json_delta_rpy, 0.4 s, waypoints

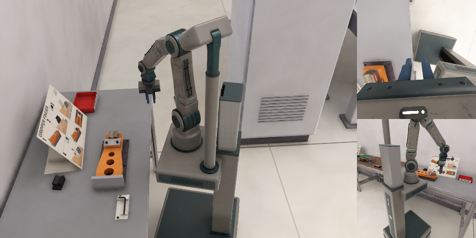R 290 -184 200, -1 -1 -100, -96 -29 1, 22. Base. Camera -200 1219 1356, 18 -73 -66, -98 -21 -4

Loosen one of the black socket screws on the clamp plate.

{"arm": {"position": {"x": 61.6, "y": 96.6, "z": -22.1}, "rotation": {"roll": 0.6, "pitch": -0.8, "yaw": -31.2}}}
